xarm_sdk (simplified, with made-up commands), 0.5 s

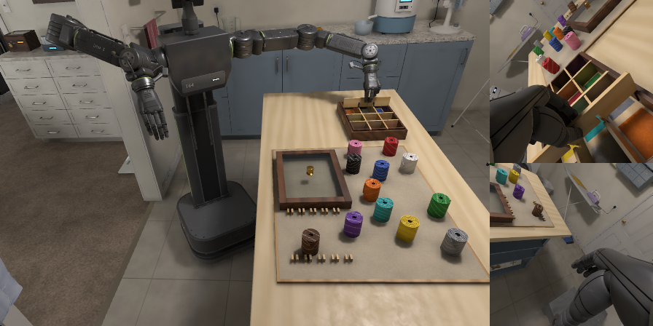R 502 -265 270, 0 0 -100, 100 0 0, 81, tips 13 -10 103, 18 89 104, 3 90 105, -11 90 102, -24 88 86. L 407 655 86, -2 4 -100, -88 48 3, 1, tips 13 -32 105, 20 -46 105, 5 -45 105, -9 -36 47, -18 -35 43. Base. Camera 1374 -367 723, -75 31 -59, 43 90 -7
right.set_servo_cartesian([502.5, -264.9, 269.9, -179.9, 0.0, 90.0])
right.set_gripper_position(850)
right.move_thumb(12.5, -10.4, 103.3)
right.move_index(17.7, 89.0, 104.3)
right.move_middle(3.3, 89.6, 105.3)
right.move_ring(-10.5, 89.9, 102.2)
right.move_little(-23.7, 87.8, 85.8)
left.set_servo_cartesian([407.1, 654.7, 86.4, 178.1, 1.4, -118.6])
left.set_gripper_position(8)
left.move_thumb(12.8, -32.2, 104.6)
left.move_index(19.6, -45.7, 105.0)
left.move_middle(4.6, -45.5, 105.2)
left.move_ring(-8.7, -36.0, 47.3)
left.move_little(-18.2, -34.8, 42.6)
base.move(0.0, 0.0, 0.0)

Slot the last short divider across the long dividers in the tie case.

right.set_servo_cartesian([502.5, -265.1, 269.9, -179.9, 0.0, 90.0])
left.set_servo_cartesian([407.0, 654.9, 78.5, 178.1, 1.4, -118.6])
left.set_gripper_position(0)
left.move_thumb(14.0, -43.2, 100.9)
left.move_index(18.8, -40.1, 103.2)
left.move_middle(4.8, -40.4, 102.9)
left.move_ring(-8.8, -36.3, 47.2)
left.move_little(-17.8, -34.8, 42.5)
base.move(0.1, 0.0, 0.0)
